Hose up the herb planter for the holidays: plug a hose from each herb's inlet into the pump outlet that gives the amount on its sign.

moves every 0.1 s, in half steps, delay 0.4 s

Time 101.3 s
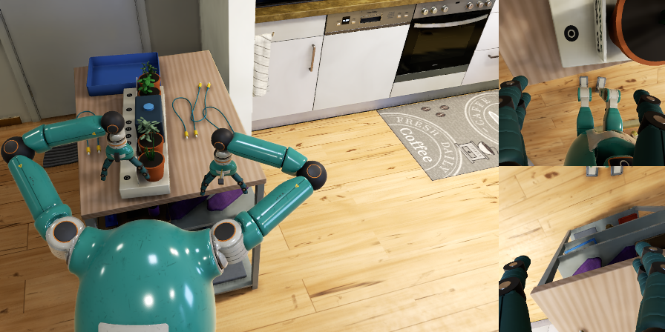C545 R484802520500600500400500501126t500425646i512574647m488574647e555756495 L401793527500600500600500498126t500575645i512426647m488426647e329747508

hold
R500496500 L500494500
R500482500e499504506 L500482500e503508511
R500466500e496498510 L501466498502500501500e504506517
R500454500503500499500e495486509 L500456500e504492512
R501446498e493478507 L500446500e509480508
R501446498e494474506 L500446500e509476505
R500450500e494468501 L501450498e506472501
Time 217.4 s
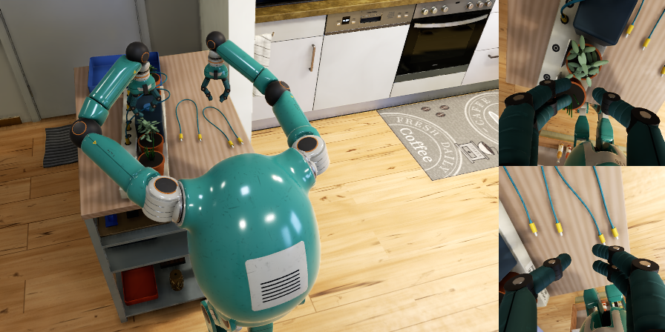C545 R471776621498600492600502504026t500478646i512521647m488521647e530745587 L416755571496600506587500549026t500522646i512479647m488480647e384731509

B502494513
hold
hold
hold
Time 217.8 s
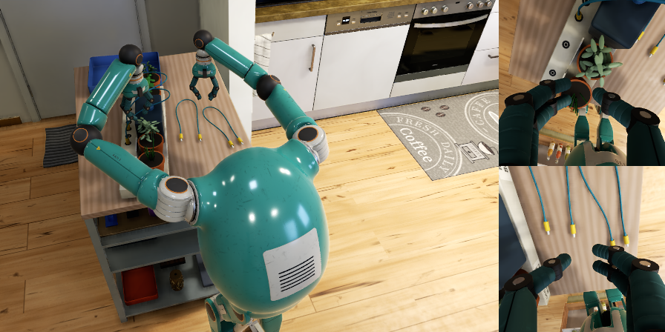C545 R461776623499600492599502514026t500478646i512521647m488521647e524745595 L411755567496600506581500558026t500522646i512479647m488480647e386731502

hold
hold
R498520499e507506504
R497542498e516514505
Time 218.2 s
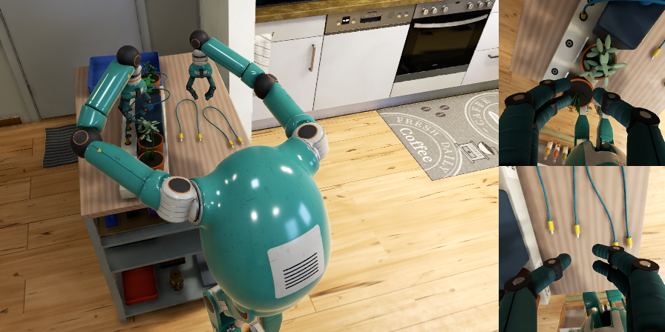C545 R459776622499600492599502517026t500478646i512521647m488521647e522745597 L410755565496600505580500560026t500522646i512479647m488480647e387731500

R497572498500498500500e521522508
R494588499e520532505
R493602496500498500500
R491596495
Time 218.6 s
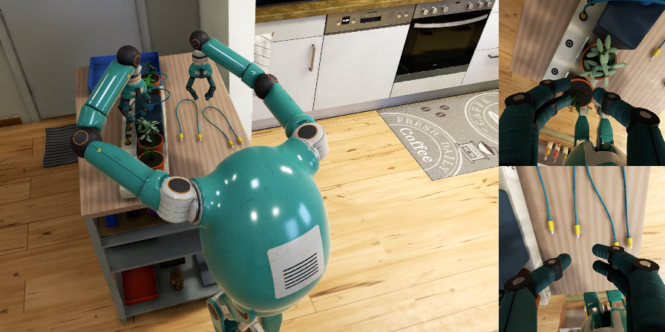C545 R458777622499600492599503517026t500478646i512521647m488521647e523746597 L410755565496600505580500560026t500522646i512479647m488480647e387731500

R493574496502498501500
R497548498
R498522499
hold
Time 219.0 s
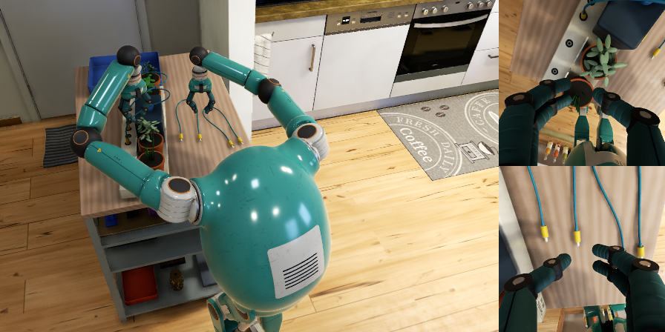C545 R457795621499600492598502518026t500478646i512521647m488521647e526753598 L410755565496600505580500560026t500522646i512479647m488480647e387731500

R500500500
hold
R500504500t500501500
R496522495t500506498i500497499m500497499
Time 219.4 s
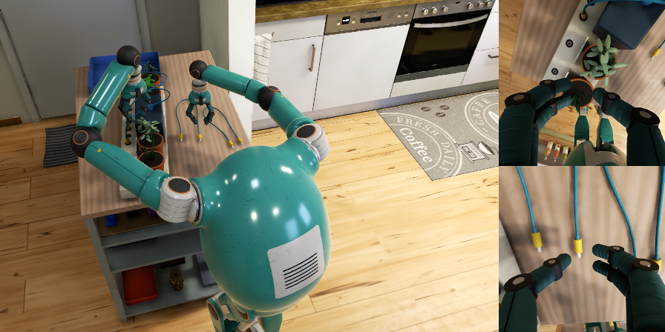C545 R456807621499600493598503519026t500478646i512521647m488521647e526759597 L410755565496600505580500560026t500522646i512479647m488480647e387731500

R492544490t500502500i500498500m500498500
R491560488t500506498i500496499m500496499
R492562490t500499500i500500501m500499500
R494550494
R498534496t500497501
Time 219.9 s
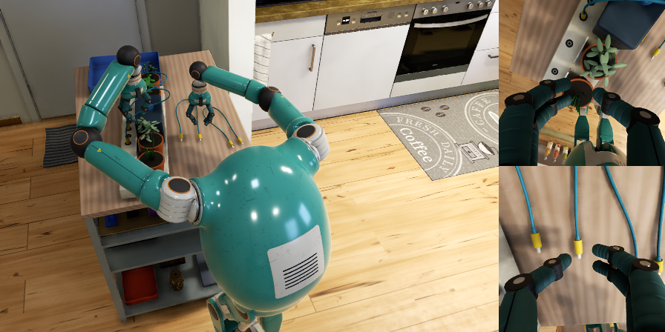C545 R456809620498600493598503519024t500479646i512520646m488521646e526760597 L410755565496600505580500560026t500522646i512479647m488480647e387731500

R501520498
R500512500
R500504500
hold
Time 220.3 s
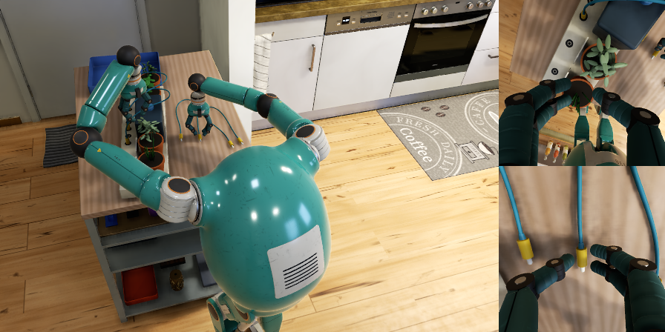C545 R454821618498600493598503519020t500482645i512519647m488518646e525767595 L410755565496600505580500560026t500522646i512479647m488480647e387731500

Ri500499500
hold
Rt500504500i500495500m500497501
R499504502t500505500m500496501
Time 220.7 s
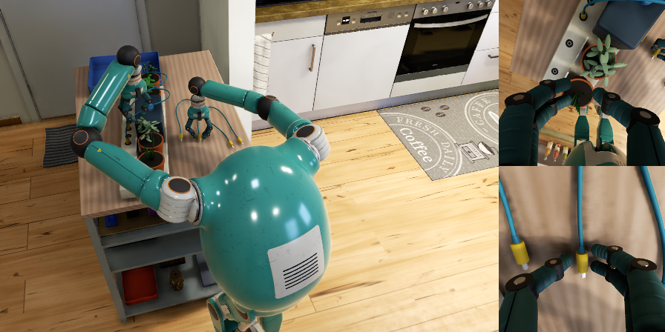C545 R454823618498600493598503519022t500480645i512519647m488518646e525768595 L410755565496600506580500560026t500522646i512479647m488480647e387731500

R496504502t500505500i500495500m500496500
Rt500505500i500495500m500494500
Rt500505500i500495500m500494500
Rt500501500i500495500m500499500
R500504500t500499500i500495500
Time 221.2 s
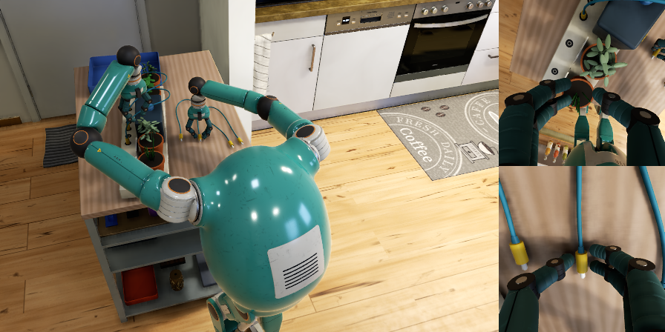C545 R455823618499600493598503519015t500484645i512516647m488516647e525768595 L410755565496600505580500560026t500522646i512479647m488480647e387731500

Rt500508497i500496498m500493497
Rt500521490i500487494m500483493
Rt500531482i500479489m500475488
R500500500t500532480i500476488m500473486
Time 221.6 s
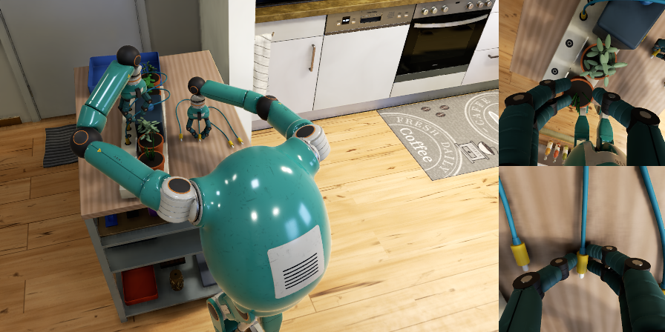C545 R454823618499600493598503519010t500486646i512513647m488514648e525768595 L410755565496600505580500560026t500522646i512479647m488480647e387731500

R501490498
R506480499503498502500
R525470497514490508500
R549472493521482515500t500529482e599502531
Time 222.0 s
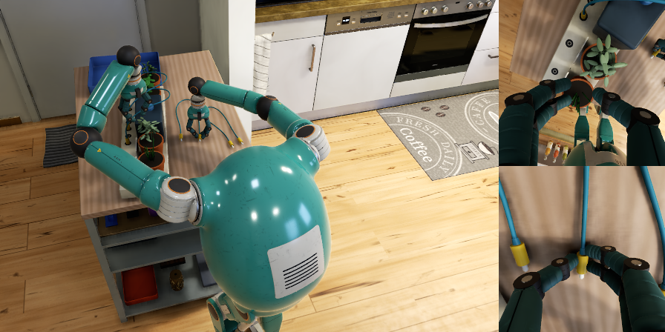C545 R454823618498600493598503519006t500488645i512511646m488512647e525768595 L410755565496600505580500560026t500522646i512479647m488480647e387731500

R566478489531476519500
R572486486535472519500
R565490486533474518500
R552492488528480512500
